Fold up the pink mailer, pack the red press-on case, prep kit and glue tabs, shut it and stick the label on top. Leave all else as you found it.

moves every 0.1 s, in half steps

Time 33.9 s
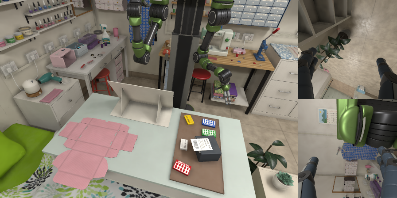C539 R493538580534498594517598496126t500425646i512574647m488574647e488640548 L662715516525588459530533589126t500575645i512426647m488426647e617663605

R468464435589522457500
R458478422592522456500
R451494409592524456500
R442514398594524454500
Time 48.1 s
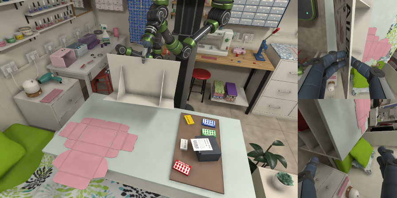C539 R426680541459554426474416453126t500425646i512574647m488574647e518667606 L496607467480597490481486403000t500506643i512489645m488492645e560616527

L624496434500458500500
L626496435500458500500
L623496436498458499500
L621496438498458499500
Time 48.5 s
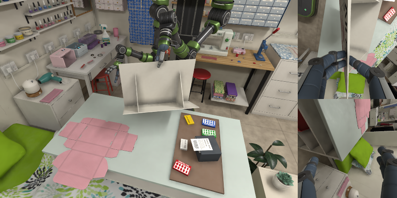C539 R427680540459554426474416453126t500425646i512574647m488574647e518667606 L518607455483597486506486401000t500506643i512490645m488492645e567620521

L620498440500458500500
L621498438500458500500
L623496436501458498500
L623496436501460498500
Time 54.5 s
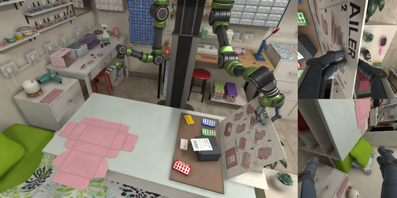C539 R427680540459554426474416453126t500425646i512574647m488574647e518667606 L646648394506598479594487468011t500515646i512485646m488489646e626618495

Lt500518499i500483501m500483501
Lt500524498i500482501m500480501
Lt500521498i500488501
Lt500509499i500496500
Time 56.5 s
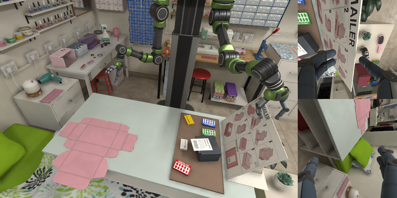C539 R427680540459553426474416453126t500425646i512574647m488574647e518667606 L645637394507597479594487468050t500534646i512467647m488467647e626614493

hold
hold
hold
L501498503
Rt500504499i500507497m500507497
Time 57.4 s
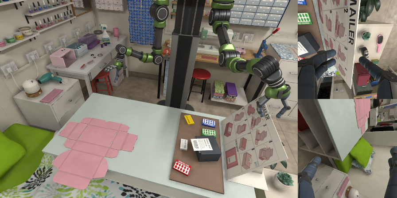C539 R427680540459554426474416453126t500434645i512595635m488595635e518667606 L645636394507598479594487468050t500534646i512467647m488467647e626613493

Rt500507500i500511492m500511492
hold
hold
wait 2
Lt500521500i500512501m500512501
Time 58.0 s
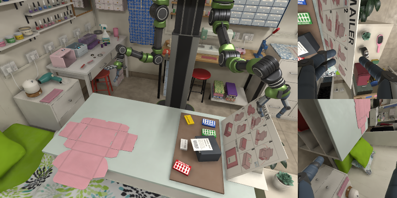C539 R427680540459554426474416453126t500438645i512604628m488604628e518667606 L645636394507598479594487468050t500534646i512467647m488467647e626613493

Lt500524500i500520495m500520495
Lt500522500i500520495m500520495
Lt500515499i500519493m500519493
Lt500512499i500517492m500518492
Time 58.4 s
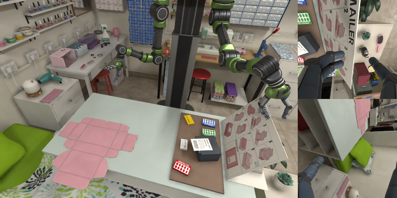C539 R427680540459554426474416453126t500438645i512604628m488604628e518667606 L645636394507598479594487468054t500559646i512488642m488488642e626613493

Lt500509500i500516493m500516493
Li500515493m500515493
hold
hold
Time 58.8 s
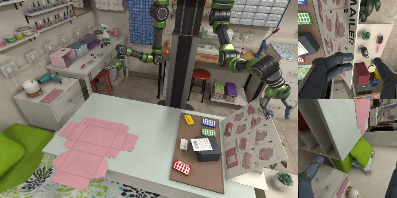C539 R427680540459554426474416453126t500438645i512604628m488604628e518667606 L645636394507598479594487468045t500568646i512506634m488506634e626613493

hold
hold
L499498504
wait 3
R520494464497494503500 L464486501474504510500
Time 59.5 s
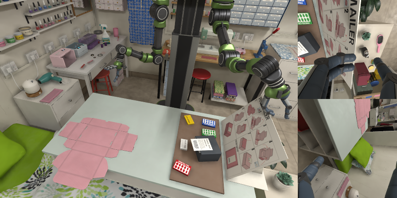C539 R427680540459554426474416453126t500438645i512604628m488604628e518667606 L645636394507598479594487468043t500568646i512508633m488508633e625613493

R538488426496490505500 L426474502445510522500
R555484392494486506500 L389474505425510539500
R565480376494484506500 L372488506422504555500
R570478367494484506500 L359510501431496570500
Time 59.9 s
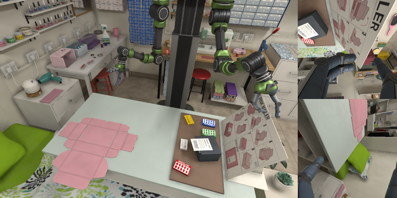C539 R435678525462550422480414454126t500438645i512604628m488604628e518667606 L629632393488583445594492468043t500568646i512508633m488508633e623631504

R572478361493482508500 L354536498449484582500
R572478359493482508500 L353554493470476587500
R572478359493482508500 L351564493487470588500
R572478361494482506500 L352566491500470586500
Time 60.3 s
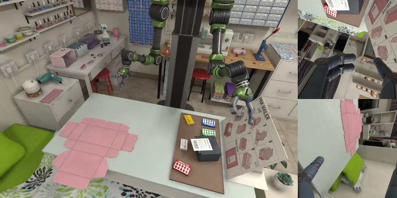C539 R447674500468546417488411455126t500438645i512604628m488604628e514667600 L603639391462554425592532477043t500568646i512508633m488508633e618641514

R572478361494482506500 L351566493509470585500
R572478361493482508500 L351562493516470581500
R572476361493482508500 L351560493521470580500
R572476361493482508500 L349556492526472577500
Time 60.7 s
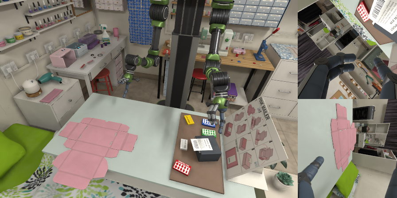C539 R460671476475542413497410457126t500438645i512604628m488604628e510665588 L577650389453539420568573496043t500568646i512508633m488508633e610641515

R572476361494482506500 L349556494528474578500
R572478361494482506500 L375544496524480564500
R572478361493482508500 L427528500515488538500
R572476361493482508500 L472508502
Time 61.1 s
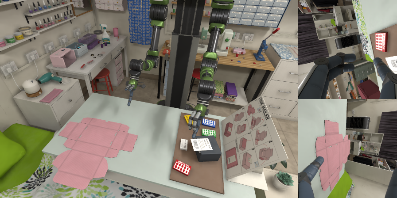C539 R472667451482538409505408461126t500438645i512604628m488604628e508660572 L554659388451531419535593514043t500568646i512508633m488508633e604636512

R573476362493482508500
R573476362493482508500
R572478361493482508500 L504496501500500500500
R570478361496482507500 L502498501
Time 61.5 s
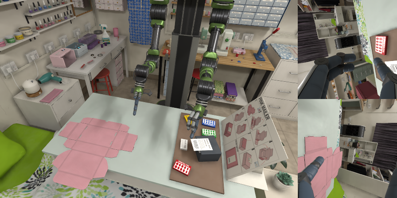C539 R485663427490533406514407465126t500438645i512604628m488604628e509651555 L554659388450531419533593515043t500568646i512508633m488508633e603636512

R570476361496482507500
R557480388496486507500
R536486434
hold
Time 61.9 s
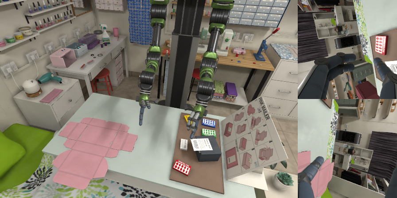C539 R495660406497531405520407469126t500438645i512604628m488604628e511638539 L554659387451531419533593515043t500568646i512508633m488508633e603636512

hold
hold
hold
hold
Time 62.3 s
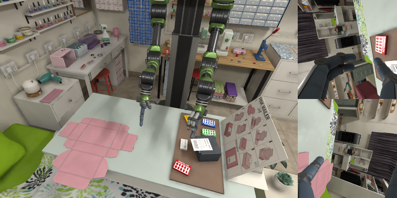C539 R495660406497531405520407469126t500438645i512604628m488604628e511638539 L554659388451531419533593515043t500568646i512508633m488508633e603636512

hold
R499498502
hold
hold
R499498504
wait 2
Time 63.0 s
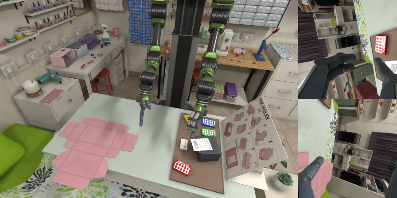C539 R495660406497531405520407469126t500438645i512604628m488604628e511638539 L554659387451531419533593515043t500568646i512508633m488508633e603636512

R499498502 B501498500
B503493500
B505484501
B508475502
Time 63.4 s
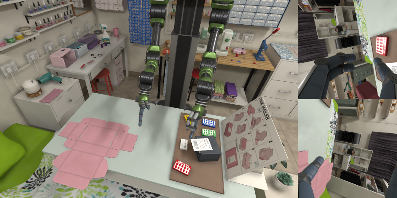C539 R493660405497531405521407469126t500438645i512604628m488604628e508638538 L552659387450531419533593515043t500568646i512508633m488508633e600636512

B511467503
B514460503
B516454503
B518448503
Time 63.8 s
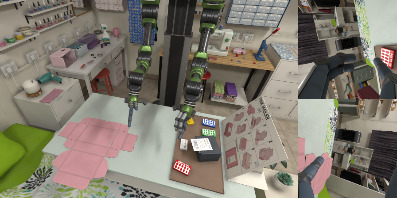C539 R477660403498531405521407469126t500438645i512604628m488604628e491638537 L536659386451531418533593516043t500568646i512508633m488508633e584636511

B519443504
B521438505
B522435505
B523433504
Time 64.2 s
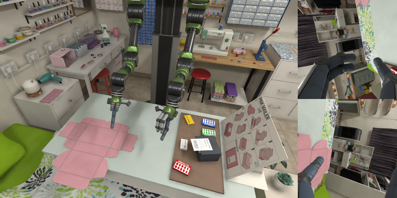C539 R453660400499531405521407470126t500438645i512604628m488604628e465638534 L512659383452531418533593516043t500568646i512508633m488508633e558636509

B523433504
B523433505
B523434505
B522435505
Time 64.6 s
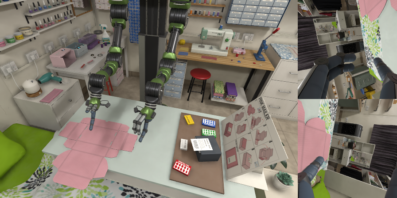C539 R425660396501531405522407470126t500438645i512604628m488604628e436638530 L484659380454531417533593516043t500568646i512508633m488508633e529636506

B521439504
B519443504
B518449503
B516455503
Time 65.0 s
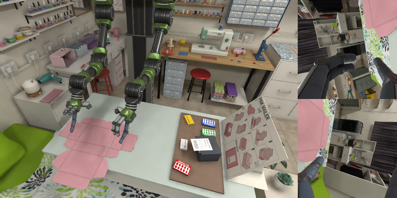C539 R401660393502531405522407470126t500438645i512604628m488604628e411638527 L461659377455531417533593517043t500568646i512508633m488508633e505636504

B513462503
B510469503
B508477502
B505485501
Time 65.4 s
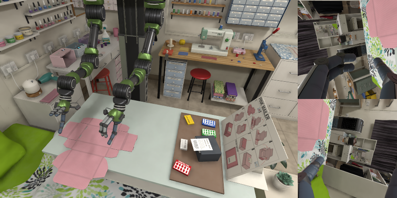C539 R388660390503531405522407471126t500438645i512604628m488604628e397638524 L448659376455531416533593517043t500568646i512508633m488508633e491636503

hold
hold
hold
hold
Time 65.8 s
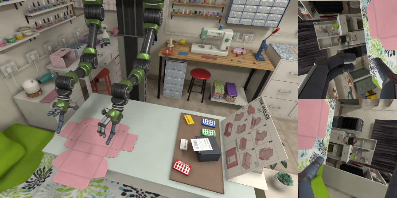C539 R388660390503531405522407471126t500438645i512604628m488604628e395638524 L447659376455531416532593517043t500568646i512508633m488508633e489636503

hold
hold
hold
hold
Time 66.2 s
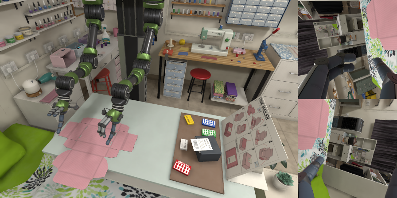C539 R387660390503531405522407470126t500438645i512604628m488604628e395638524 L447659375455531416532593517043t500568646i512508633m488508633e489636502

hold
hold
R501502503 L501502503
R499514502e499510496 L499514502e499510496
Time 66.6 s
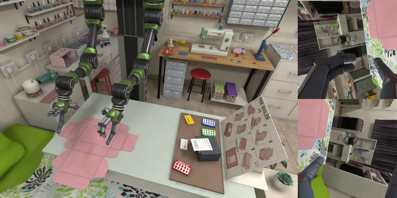C539 R387660390503531405522407471126t500438645i512604628m488604628e395638524 L447659375455531416532593517043t500568646i512508633m488508633e489636502

R499530502e499528496 L499530502e499528496
R499542502e499542496 L499542502e499542496
R499542502e499542496 L499542502e499542496
R499528502e499530496 L501528503e499530496
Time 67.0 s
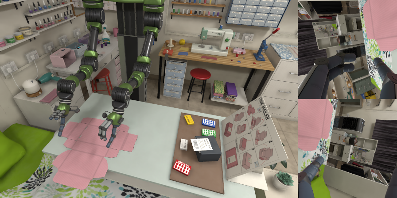C539 R387667390503531405522407470126t500438645i512604628m488604628e395644524 L447666375455531416532593517043t500568646i512508633m488508633e489642502

hold
R501502504
hold
hold
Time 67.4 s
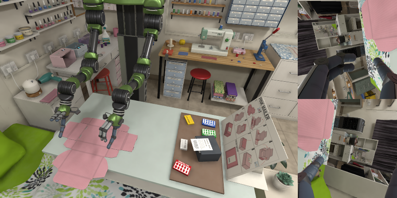C539 R387669390503531405522407471126t500438645i512604628m488604628e395647524 L447667376455531416532593517043t500568646i512508633m488508633e489645502

hold
hold
R499530497 L499532497
R498562493 L497564495
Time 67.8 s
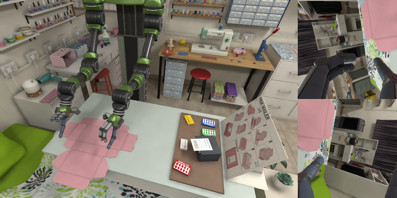C539 R387670390503531405522407471126t500438645i512604628m488604628e395646524 L447668375455531416532593517043t500568646i512508633m488508633e489645502

R497590489 L497590491
R497594489 L497592491
R498586493501500498500 L496584492
R499572497 L497572495
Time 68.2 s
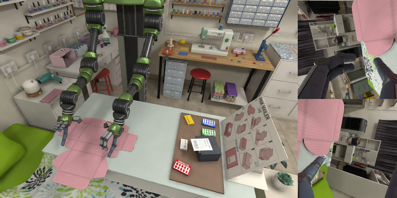C539 R387686387503531405522407471126t500438645i512604628m488604628e395644522 L446684373455531416532593517043t500568646i512508633m488508633e489643501

R500556500 L498558499
R499542502 L499542502
R499526502 L501526504
hold
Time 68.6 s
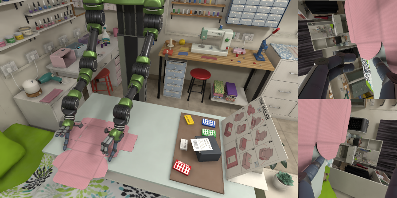C539 R387694387503531405521407471126t500440646i512604628m488604628e395641520 L446692372455531416532593517041t500566647i512508633m488508633e488640498

Rt500497500 Lt500505498
Rt500495500 L501504503t500508497
Rt500492499 Lt500512496
Rt500489498 Lt500514495
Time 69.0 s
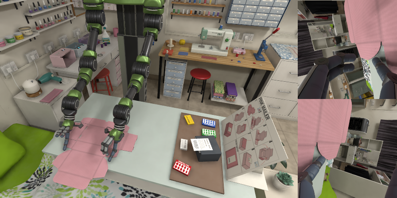C539 R387694387503531405521407470126t500441646i512604628m488604628e395641519 L446692372455531416532593517041t500566646i512508633m488508633e488639498

R503504516500496500500t500487497 L507504517501502503500t500516494
R509504543503490499500t500486495 L516506541505502506500t500517493
R515506572503482497500t500486494 L525508567510504509500t500517493
R520506590506478495500 L528508582512504510500
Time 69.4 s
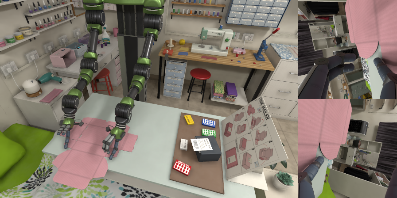C539 R388693391507531405522407471126t500438645i512604628m488604628e394648525 L448692376454530417530594517044t500569645i512508633m488508633e490646503

R523506593504478495500t500486494 L529510587512504510500t500517493
R523508591506478494500t500488496 L530512585511504512500t500515493
R522510589506476494500t500491498 L530512583513504512500t500513494
R520510588506476494500t500493500 L528512582513506512500t500512495
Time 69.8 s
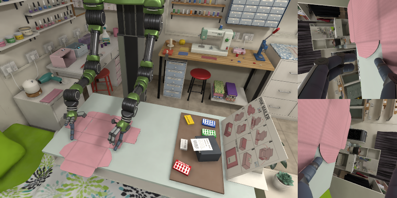C539 R391693406520532408524407473126t500436644i512604628m488604628e394659539 L452691390450531419524595521044t500570645i512508633m488508633e496658516

R522508589506476495500t500495502 L528512584513506512500t500511495
R521506591506476495500t500495502 L528510584513506512500t500511496
R521506591506476494500t500495501 L530510585513504512500t500511496
R522504589504476493500t500494498 L528508582513504511500
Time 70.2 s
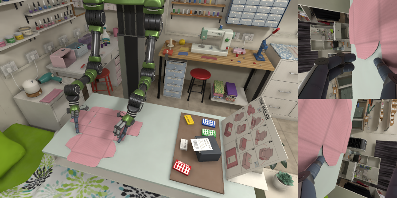C539 R395693421533534412525407474126t500439648i512604628m488604628e393666550 L457692403445532423518595526043t500568645i512508633m488508633e500665527

R523504587504478493500t500492495 L528508582512504510500
R523504587504478495500t500493493 L528508582511506512500t500512496
R523504587506476495500t500493493 L530508583511506512500
R522502589506476495500t500494494 L530508583513504512500t500513496
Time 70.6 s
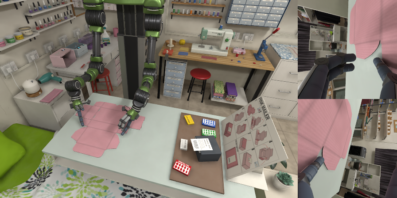C539 R399694435545534418526407475126t500439644i512604628m488604628e394670561 L461692416441532426512594531043t500568646i512508633m488508633e504670537

R520502588506476494500t500492496 L528508584513504512500
R520502588504476493500t500492500 L528506584513504512500t500514495
R523502587504476495500t500500505 L528506584511506512500t500515494
R523502587504476495500t500507507 L528508582511506512500t500515493
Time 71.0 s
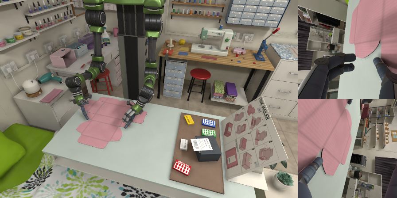C539 R402693450557535426526406476126t500437643i512604628m488604628e394673570 L466692430437532429506593536043t500568647i512508633m488508633e506673548

R523502587504476495500t500508506 L528508582511506512500t500515492
R523500585504476493500t500506505 L528508582513504512500t500513492
R521498584504478495500t500499500 L528506584513504511500t500513492
R521498584504478495500t500493497 L528506582512504510500
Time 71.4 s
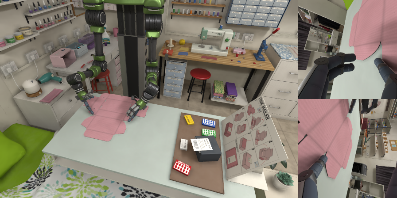C539 R406694464567535435527406478126t500445650i512604628m488604628e396675578 L471692443433531432500591541045t500570643i512508633m488508633e508675558

R518498569504482495500t500491494 L522504570508506509500t500511496
R509500543501488496500t500492493 L515504545506504506500t500508500
R505500518501494498500t500493493 Lt500499504
Rt500490494 L501506509t500494506
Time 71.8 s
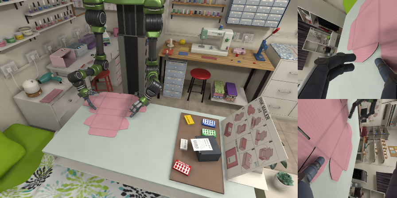C539 R408693473573534441526406479126t500440643i512604628m488604628e397675583 L474692451431531434497589545045t500570645i512508633m488508633e508676564

Rt500488496 Lt500496504
Rt500490501 Lt500498502
Rt500500505 Lt500503498
R498504499t500508507 L498498499t500508494
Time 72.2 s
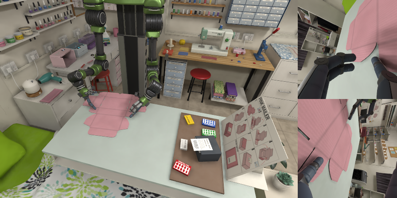C539 R408693473573534441527406479126t500438644i512604628m488604628e397675583 L474693451431531435498589545040t500565649i512508633m488508633e508676564

R499506496t500508506 L499498497t500508494 B498500500
R499502489t500503504 L498500493t500507494 B496500500
R499498489t500497499 L498500493t500508493 B495500500
R497498489t500492495 L499500491t500509494 B494501500
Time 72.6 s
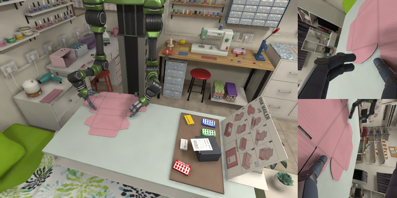C539 R408694473573534441526406479126t500444650i512604628m488604628e397675583 L473692451431531435497589545043t500568643i512508633m488508633e508675565

R497500484t500492494 L496500486t500509497 B492501500
R493500481t500493493 L495502482t500504502 B491500500
R494500479t500491493 L496502480t500493507 B490500500
R491500476t500489494 L493502477t500492507 B489501500
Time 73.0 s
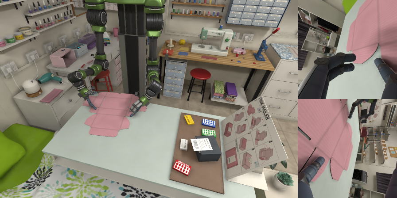C539 R408693473573534441526406479126t500440643i512604628m488604628e397675584 L474692452431531435498589545044t500569645i512508633m488508633e509675565

R490500472t500486497 L490502472t500492506 B487501500
R491502470t500492502 L491498468t500498502 B487500500
R491504470t500503505 L491498468t500504498 B486500500
R489506467t500508506 L490498465t500506496 B485501500
